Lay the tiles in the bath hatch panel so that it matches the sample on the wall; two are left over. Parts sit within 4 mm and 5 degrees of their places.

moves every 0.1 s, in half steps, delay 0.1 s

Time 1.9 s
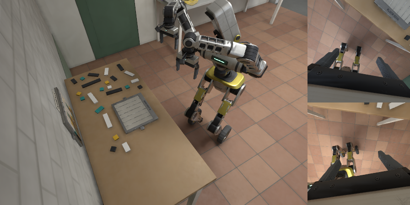C549 R513671524500600500427500568110e532635591 L535679460500600500426500568110e604637444

hold
R500496500 L500496500
R500484500e500484500 L500484500e500484500
R500470500e500468500 L500470500e500468500
R500458500e500458500 L500456500e500458500
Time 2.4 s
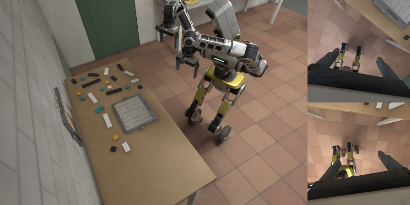C549 R513668524500600500427500568110e532634591 L535676460500600500426500568110e604636444

R500448500e501456497 L500448500e499456503
R500448500e501454497 L500450500e499456503
R500456500e502456499 L500456500e500458500
R500458500e500458500 L500458500e500458500
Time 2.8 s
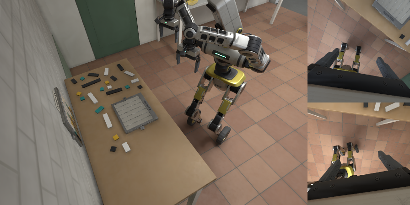C549 R513657524500600500427500568110e532624591 L535666460500600500426500568110e604626444

R500460500e500460500 L500460500e500458500
R500460500e500460500 L500460500e500460500
R500460500e500460500 L500460500e500460500
R500460500e500460500 L500460500e500460500
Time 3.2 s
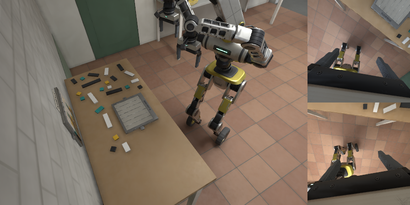C549 R513650524500600500427500568110e532615591 L535658460500600500426500568110e604617444

R500466500e498462501 L500466500e501460497
R500476500e497466504 L500476500e502464495
hold
hold
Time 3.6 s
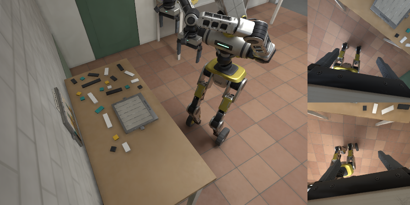C549 R513642524500600500427500568110e532607591 L535651460500600500426500568110e604609444

hold
hold
hold
L514500493
L531500482
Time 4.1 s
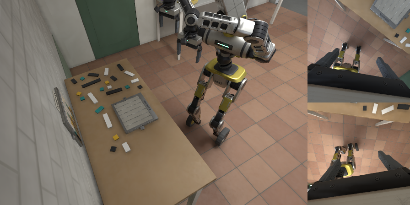C549 R513642524500600500427500568110e532606591 L535651460500600500426500568110e604609444

L561498465
L587498451e587484445
L607498441e607488441
L616500437e616498441
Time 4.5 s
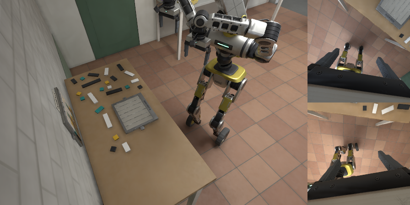C549 R513642524500600500427500568110e532606591 L547651453500600500426500568110e616606435

L619500433e619510447
L619498433e619520456
L620500432e616530464
L620500432e615538471
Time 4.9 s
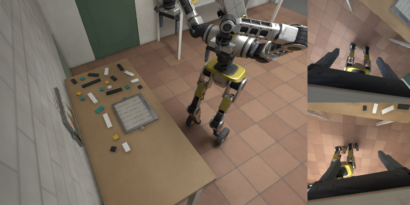C549 R513642524500600500427500568110e532606591 L569651441499600500426499568110e642608423

L619500433e613548479
L619498433e606556484
L620498432e598562491
L619498433e591564499
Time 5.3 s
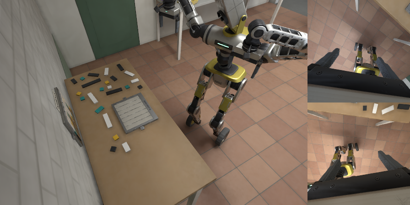C549 R513642524500600500427500568110e532607591 L598651425499600500426499568110e666618418

L606500440e578554508
L593500449e569528526
L571500459e555508533
L548498471e536500527
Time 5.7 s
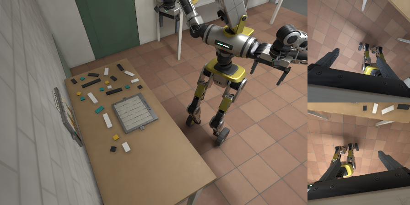C549 R513642524500600500427500568110e532606591 L618651414499600500426499568110e684629420

L525498483e517496516
hold
hold
hold
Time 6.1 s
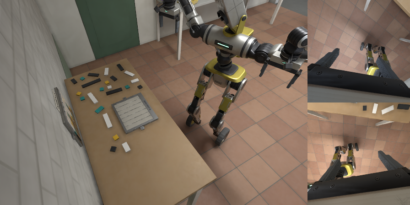C549 R513642524500600500427500568110e532606591 L627651409500600500426500568110e689629424

hold
R502500499
R503500496496504497500
R504502491490508494500
R509504487486512489500
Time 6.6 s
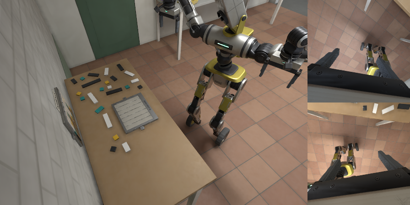C549 R513642524500600499427501569110e532607591 L627651408500600500426500568110e689629424

R513504482482518487500e503510514
R514502475478524482500e505510518
R518496469472528476500e502516521
R520492463467534470500e497524526
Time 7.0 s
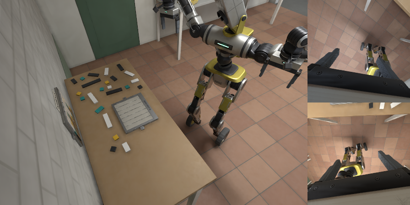C549 R515643520509598485438517576110e532609594 L627651408500600500426500568110e689629424

R522486460463540463500e497528529
R522476455461544455500e497530529
R520464452461546446500e494534528
R513450451461548437500e492538529
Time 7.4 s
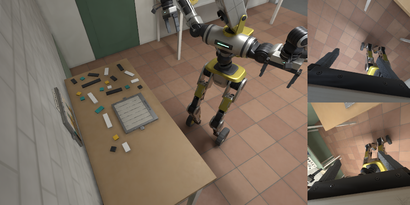C549 R520641513524588459465547581110e531614600 L627651409500600500426500568110e689629424

R505438453460552426500e492542529
R496426457461552414500e492548529
R485416465464548402500
R468412472466544392500
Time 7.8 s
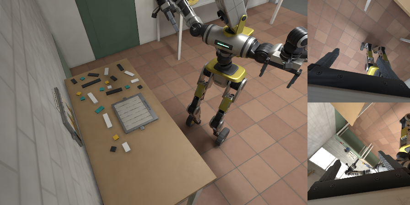C549 R522627501539548422535571561110e530623606 L627651409500600500426500568110e689629424

R448412481469540381500
R430420490473534370500e481556516
R413434497475526362500e476558510
R398456498477518357500e473558505 L500500500
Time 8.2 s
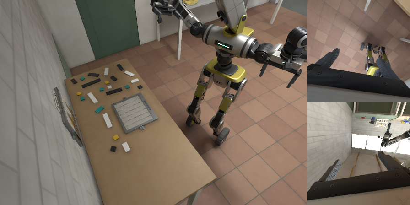C549 R511608497530494405594520529110e526634610 L627651409500600500426500568110e689629424

R389486498480510349500e472554498
R388518492484504344500e470554493
R396552481488496343500e467552488
R412584468489492342500
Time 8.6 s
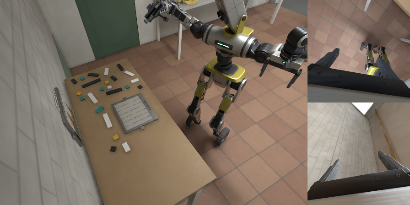C549 R488605496494464407563426524110e520646610 L627651409500600500426500568110e689629424

R435612456496492341500
R465632448505492345500
R494644445511494353500
R519648448521498364500
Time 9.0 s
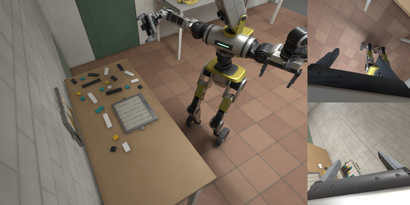C549 R474627487467487406455415528110e513655605 L627651409500600500426500568110e689629424

R537642459528502378500
R548630471536506394500e465516457 Le501500502
R548614485543510411500e469508455
R549606495549512419500e465500448
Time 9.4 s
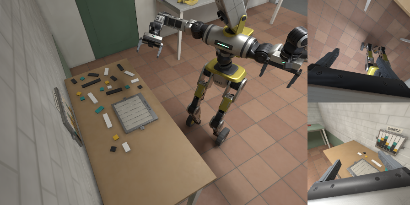C549 R480656478474531409404478520110e505660597 L627651408500600500426500568110e689629424

R541588506551514436500e468496451 Le500498500
R527566518548516453500e477494454
R520550526547516465500e478490453
R514538529546516472500e480486456
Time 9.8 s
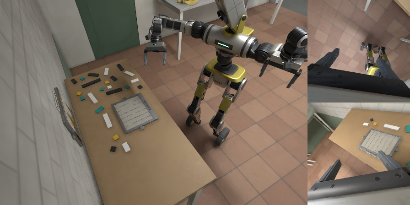C549 R489675479491570429407518530110e499659587 L627651409500600500426500568110e689629424

R509526531545516477500
R506518533541516484500
R504512534539516489500
R504504534538514490500
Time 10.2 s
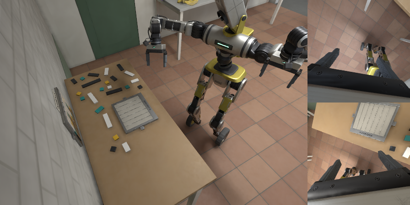C549 R491682486498590456415522548110e495656578 L627651408500600500426500568110e689629424

R505498531535512494500
R504496530531512495500
R503494528528510497500e495484478
R501492524524508499500e497482481
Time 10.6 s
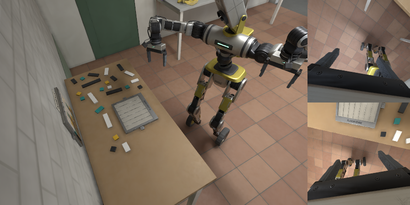C549 R492682493500598481422512561110e493654571 L627651409500600500426500568110e689629424

R501490520520508499500
R502492517515506499500
R500494513512504501500
R500496509509502500500
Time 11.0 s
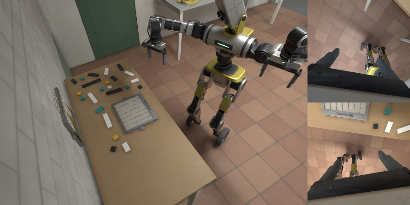C549 R493680497500600496426503567110e492651567 L627651408500600500426500568110e689629424

R500496504504502500500
hold
hold
hold
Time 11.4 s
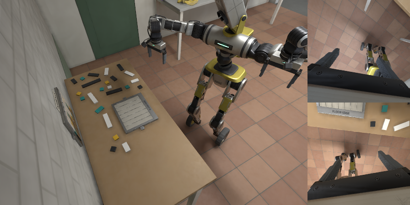C549 R493679499500600500427500568110e492650566 L627651408500600500426500568110e689629424

B505500504
B517500513
B532501525
R496504493 B545501535
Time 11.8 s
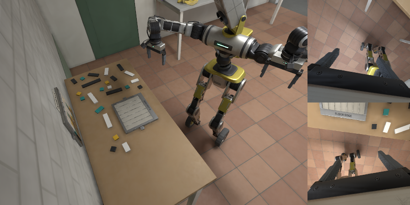C549 R492679495500600499426500567110e490650562 L627650407500600500425500566110e689629423

B554502542
B559502546
L502502499 B559503546
B554502543
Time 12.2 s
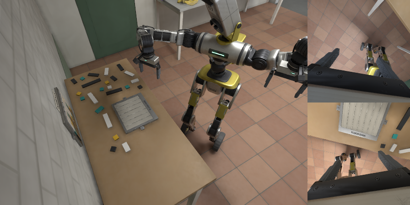C549 R480679458500600500417500556110e472650530 L627651390500600500417500556110e686629416

B546502536
L502498504 B533501527
B519501515
R503498505 B508500502
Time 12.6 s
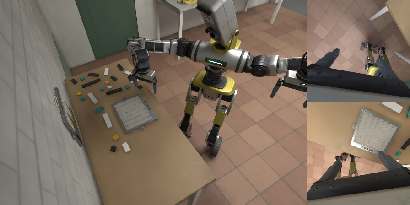C549 R476680431500600500412500547110e459650498 L628651377500600500412500547110e685629409

L500496504 B512500487
L498498501 B526499473
R494502496 L495502494 B542498461
L494504492 B553498453
